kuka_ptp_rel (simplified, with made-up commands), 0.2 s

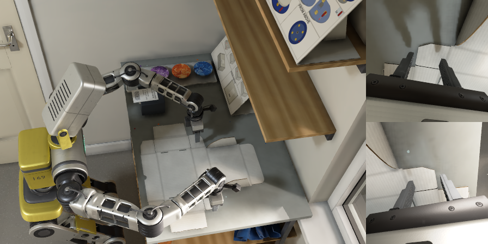R joints 99 37 -103 68 -80 80 -148, 571 -248 834, 7 6 -100, -4 -100 -6, 56. L joints 102 13 -112 56 -69 76 -143, 586 87 834, 7 -7 -100, -5 -100 6, 56. Torso joints 273. Base. Camera 197 -1030 2433, 17 59 -79, 97 -23 4

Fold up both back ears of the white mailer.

R: PTP_REL {A1 -0.38, A2 -0.12, A3 -0.06, A4 0.04, A5 -0.17, A6 -0.40, A7 0.16}
L: PTP_REL {A1 -0.44, A2 0.04, A3 -0.13, A4 0.11, A5 -0.23, A6 -0.47, A7 0.08}
